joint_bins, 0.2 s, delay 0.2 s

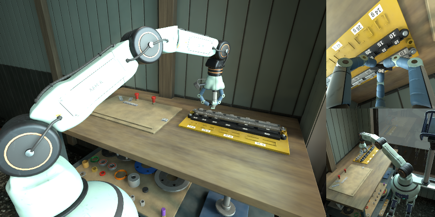R joints 115 58 48 11 78 -53, -302 -622 86, 1 -3 -100, 42 -91 3, 21, tips 0 -19 132, 14 7 131, -19 11 132. Torso joints 166. Base. Camera -477 170 414, 43 -81 -40, -88 -47 0

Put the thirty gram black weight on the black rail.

136 142 110 128 132 76 12 128 128 128 128 128 128 128 128 128 128 128 128 128
